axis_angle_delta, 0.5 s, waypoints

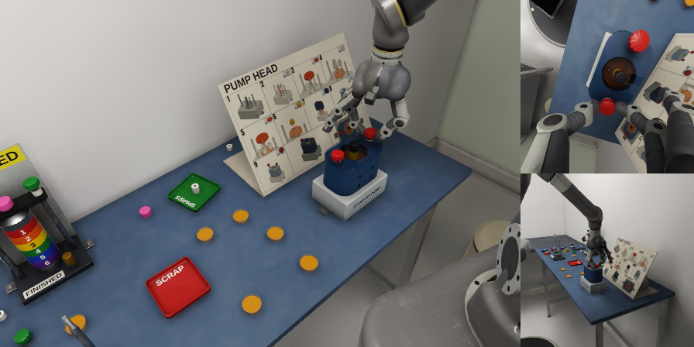R 558 -140 174, 3 2 -100, 80 60 3, 22, tips 0 -24 175, 30 95 176, 0 22 178, -30 94 176. Base. Camera -13 329 703, 70 -23 -68, -37 -92 -7

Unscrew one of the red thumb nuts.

rotation: 0.00 0.00 -1.00 6.8; gripper: 3.0; thumb: 0.0 -0.4 0.0; index: 0.0 0.0 0.0; middle: 0.0 0.4 0.0; ring: 0.0 0.0 0.0
base: 0.0 0.0 0.0
